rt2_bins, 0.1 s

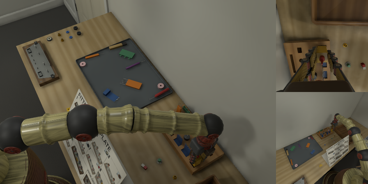R 862 -118 96, 0 1 -100, -96 -29 0, 29. Base. Camera 532 -506 1196, 12 57 -81, 98 -22 -1

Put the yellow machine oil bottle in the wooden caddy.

0 128 129 126 128 128 128 220 128 128 128
